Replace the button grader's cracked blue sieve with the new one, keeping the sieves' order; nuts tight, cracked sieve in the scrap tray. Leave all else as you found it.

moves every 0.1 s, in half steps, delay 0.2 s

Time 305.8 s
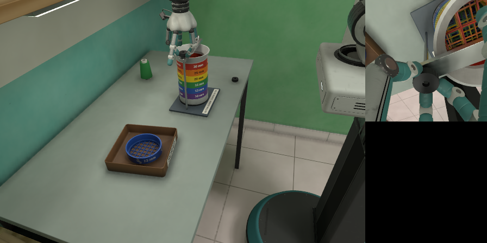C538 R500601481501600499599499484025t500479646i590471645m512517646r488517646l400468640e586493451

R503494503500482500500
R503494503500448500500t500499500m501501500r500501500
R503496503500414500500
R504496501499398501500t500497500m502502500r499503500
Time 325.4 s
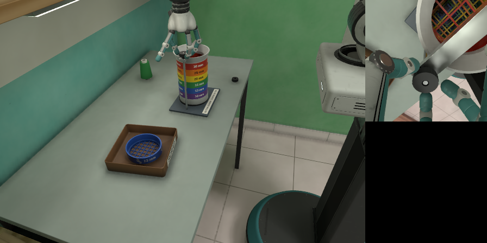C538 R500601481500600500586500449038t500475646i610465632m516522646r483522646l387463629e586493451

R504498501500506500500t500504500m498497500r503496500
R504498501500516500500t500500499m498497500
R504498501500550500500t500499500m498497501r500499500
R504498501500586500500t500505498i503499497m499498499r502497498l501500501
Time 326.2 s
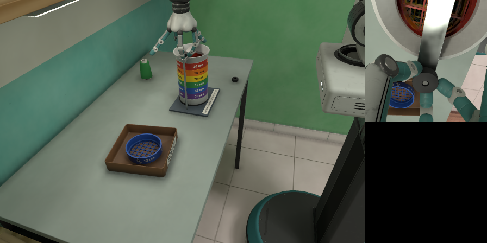C538 R500601481500600500526500403026t500479646i608465633m513517646r488517646l391464632e587493450

R503498500500606500500i494502505l506502505
R504498501500606500500l506502505
R504498501500606500500l506502504
R504498501500604500500
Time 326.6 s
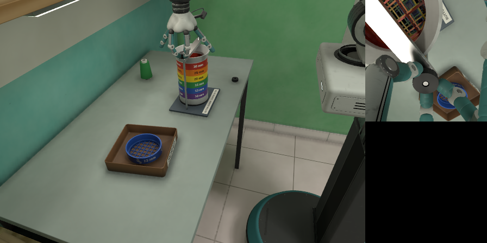C538 R500601481500600500449500414026t500480646i601467639m512517646r488518646l397466638e587493450

R504498501500604500500
R504498501500606500500r506491495l504502502
R504498501500606500500m495494496l505502503
R504498501500606500500
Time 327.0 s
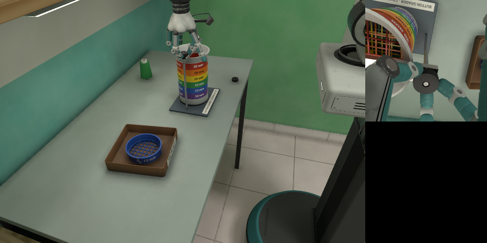C538 R500601481500600500406500466026t500480646i600467640m513517646r488518646l402468641e587493450

R504498501499606499500m494494496l505502502
R504498501497604500500
R504498501500604500500
R504498501500606500500l502500501
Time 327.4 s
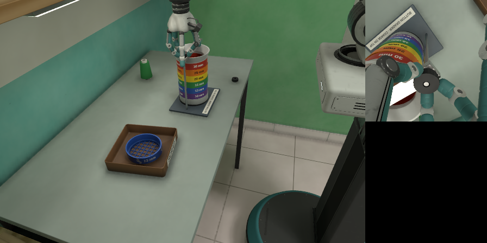C538 R500601481500600500410500544026t500480646i600467640m513518646r489518646l409470644e586493450

R504498501500606500500
R504498501500606500500
R504498501500606500500
R504498501500606500500
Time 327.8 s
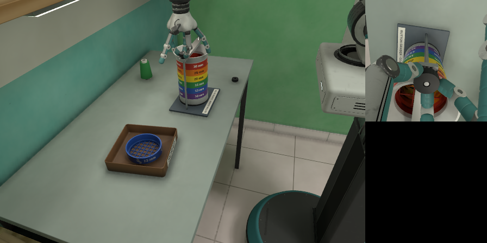C538 R500601481500600500479500598026t500480646i600467640m513518646r489518646l411471645e586493450

R506498503500604500500m493495496
R506498503500604500500
R504498501500606500500
R504498501500606500500
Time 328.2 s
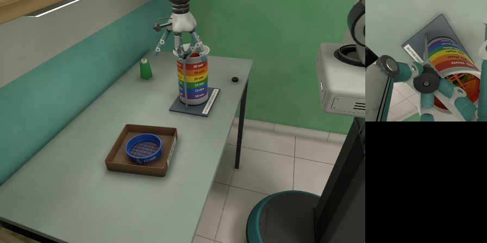C538 R500601481500600500555500584026t500480646i600467640m513518646r489518646l411471645e586493450

R504498501500606500500
R506498500500606500500
R506498500500604500500
R506498500500578500500
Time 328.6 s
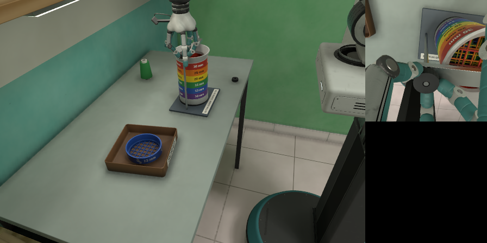C538 R500601481500600500596500529026t500480646i600467640m513518645r489518646l411471645e586493450

R506498500500536500500m493496497
hold
hold
R503498500500500500500
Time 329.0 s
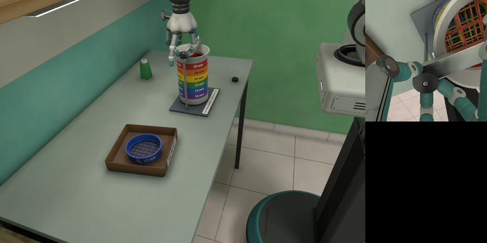C538 R500601481500600500599500483026t500479646i600467640m512517645r488517646l411471645e587493450

hold
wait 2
R503498500500500500500
hold
Rt501511494m494497497r506492495
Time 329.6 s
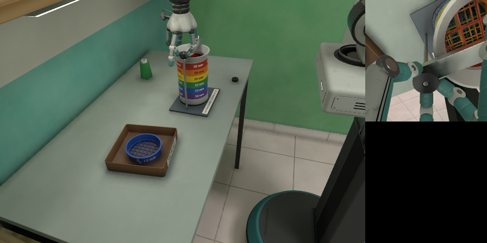C538 R500601481500600500598500483026t500480646i600467640m512518646r488517646l411471645e587493450

hold
Rt501510495m494497498r505493496
R504498501500498500500t500504498m497498499r502497498
R506498500500496500500t500499500m500499500r500499500
R506498500499492499500m501500500r499500500
R504498498499488499500t500499500m501501500r500501500
R503498500500460500500
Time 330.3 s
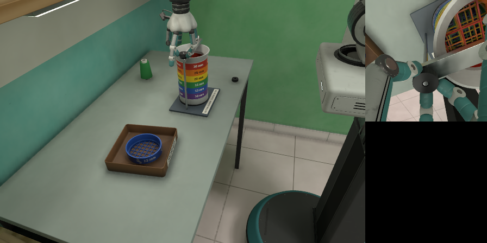C538 R500601481500600500599500486028t500477647i600467640m513518646r487518646l411471645e586493450

R503498500500422500500t500499500m501502500r499502500
R504498501499400501500t500494500i502499498m503505500r497505500l496499498
R504498501499396501500t500493499i507498495r496505500l487496493
R503498503501396501500i510497492l484495491
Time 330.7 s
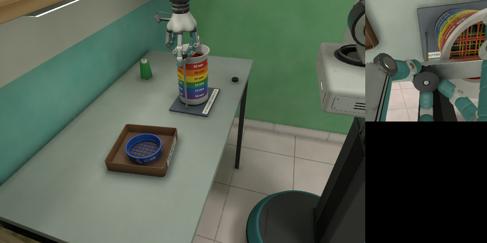C538 R500601481500600500593500536033t500475647i600467640m514520646r486520646l411471645e586493450

R501498501501394501500t500499500i509497493l485495490
R503498500500394500500i506498494m501501501l490497492
R503498500500396500500
R501498501500396500500i503499497
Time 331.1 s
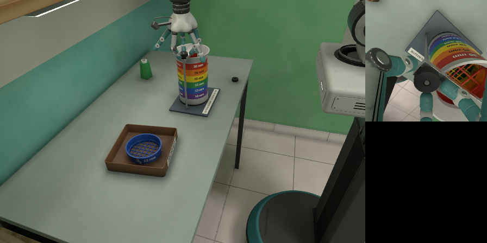C538 R500601481500600500540500592042t500471646i610464632m517523646r483524646l394465635e587493450

R503498503500394500500l497499497
R503498503500394500500
R504498501500396500500
R503498500499396499500i504499496
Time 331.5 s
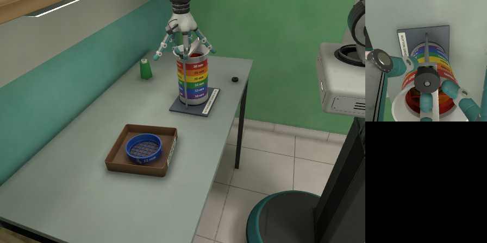C538 R500601481500600500472500596042t500471646i610464632m517524647r483524646l394466635e587493450

R503498500499394499500
R501498501499394501500
R503498503499396501500
R504498501500396500500
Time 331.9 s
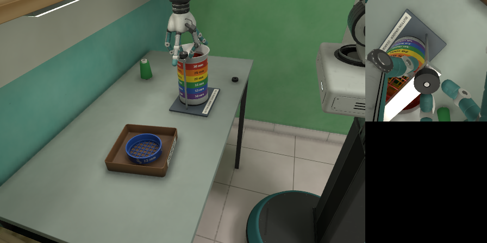C538 R500601481500600500412500547042t500471646i611464631m517524647r483524646l395466636e586493450

R504498501500394500500
R503498500500394500500
R501498501501396501500
R501498501501396501500
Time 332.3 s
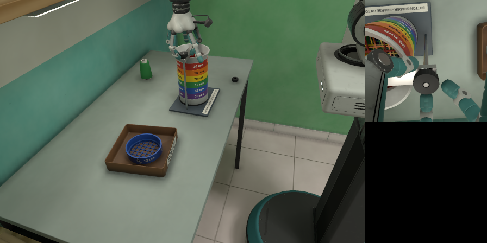C538 R500601481500600500408500460042t500471646i611464631m517524647r483524646l395466636e586493450

R504498501500396500500
R504498501500394500500
R501498501500394500500
R501498501500396500500
